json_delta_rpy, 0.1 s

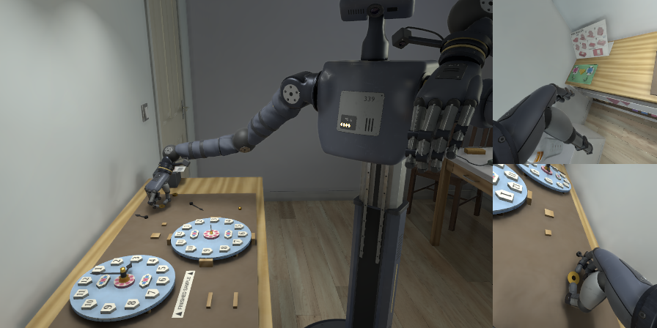R 321 -702 27, -1 8 -100, 100 9 0, 12, tips 18 28 107, 17 65 108, 6 45 64, -10 42 58, -22 41 52. L 476 267 456, 0 0 -100, -100 0 0, 96, tips 15 12 123, 21 -106 124, 4 -106 125, -13 -107 122, -28 -104 102. Base. Camera 1042 403 607, -71 -64 -30, -66 75 -2

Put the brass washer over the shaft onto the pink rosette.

{"right": {"position": {"x": 2.0, "y": 15.2, "z": 13.0}, "grip": 0.00}}
